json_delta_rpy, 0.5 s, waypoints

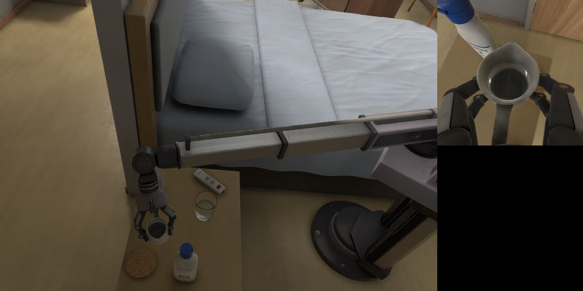R 622 922 703, -45 28 -85, 58 82 -3, 58, tips 19 -38 146, 18 36 146, -18 37 146, -18 -40 146. Camera 258 1239 1647, 34 -58 -74, -79 -60 10

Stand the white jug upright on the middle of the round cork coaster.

{"arm": {"position": {"x": 10.1, "y": 51.5, "z": 27.0}, "rotation": {"roll": 6.8, "pitch": 7.6, "yaw": -32.3}, "grip": 0.34, "thumb": {"thumb_x": -0.8, "thumb_y": 30.9, "thumb_z": -9.0}, "index": {"index_x": 0.0, "index_y": -43.0, "index_z": -16.0}, "middle": {"middle_x": 0.0, "middle_y": -44.1, "middle_z": -16.0}, "ring": {"ring_x": 0.0, "ring_y": 43.9, "ring_z": -15.0}}}
